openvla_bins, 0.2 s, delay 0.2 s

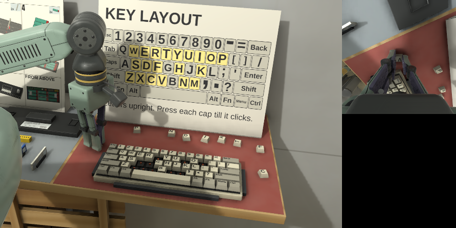R -170 56 785, -4 86 51, 53 -41 74, 14. Camera 474, 4 -86 -50

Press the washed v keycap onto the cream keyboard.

136 119 116 129 101 112 0
